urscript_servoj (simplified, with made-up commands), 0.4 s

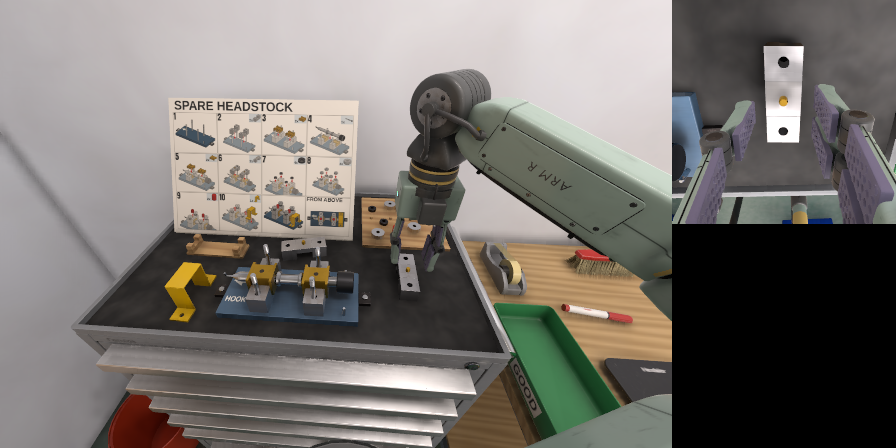R joints 80 109 -60 115 -59 107 47, 578 -106 1031, 0 0 -100, -4 -100 0, 44. Torso joints 604. Base. Camera 243 6 1348, 79 5 -61, 7 -100 0
servoj([1.3902, 1.8981, -1.0519, 2.0065, -1.0359, 1.8641, 0.8203])
rq_move(161)
set_torso([0.604])
set_base([0.000, 0.000, 0.0000])

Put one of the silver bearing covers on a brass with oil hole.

servoj([1.3942, 1.8803, -1.0742, 2.0383, -1.0575, 1.8408, 0.8294])
